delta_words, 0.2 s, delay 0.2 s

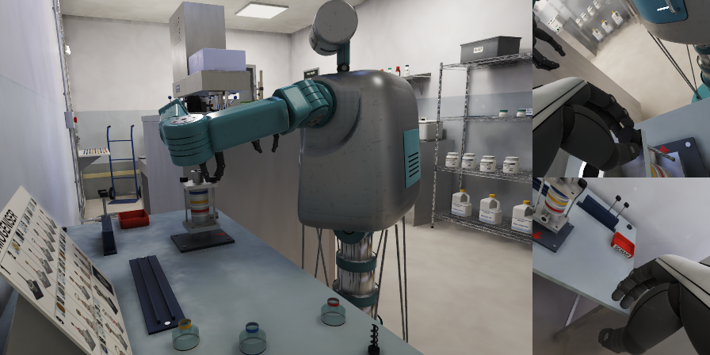R -2 135 1394, 0 100 0, -98 0 -18, 38, tips 14 20 124, 24 73 125, 7 73 125. L -171 183 1062, 1 100 2, -66 2 -75, 16, tips 14 -31 124, 24 -62 125, 6 -62 125. Base. Camera 393, -1 18 98, 100 3 0

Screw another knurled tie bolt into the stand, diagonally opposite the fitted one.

R left 1 tipaway 0t500500500m500500500 L right 1 down 2 tipnear 1 cw 19 tipleft 1 open 4t501503500i500498500m500498500 B500500500
